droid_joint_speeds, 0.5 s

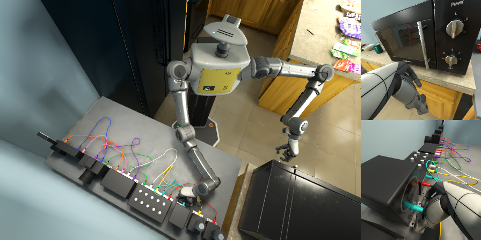R joints 42 1 -17 55 -18 -98 153, 748 -217 52, 51 -3 -86, -46 -86 -24, 10, tips 17 35 122, 18 73 123, 7 48 72, -11 45 64. L joints 5 89 -41 127 23 -32 98, 514 403 162, 10 -36 -93, -97 -26 0, 10, tips 17 -32 123, 18 -70 124, 7 -47 81, -11 -43 71. Torso joints 826. Base. Camera 795 -294 1229, -47 7 -88, 7 100 4

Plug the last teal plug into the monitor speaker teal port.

[-0.23, -0.07, -0.11, 0.72, -0.12, -0.55, -0.11, 0.89, 0.001, 0.003, 0.002, 0.001, -0.008, 0.001, 0.000, -0.002, 0.013, 0.000, -0.002, 0.012, 0.01, 0.00, 0.00, 0.00, 0.00, 0.00, 0.00, 0.90, 0.000, 0.000, 0.000, 0.000, 0.000, 0.000, 0.000, 0.000, 0.000, 0.000, 0.000, 0.000, 0.000, 0.000, 0.000, 0.000]
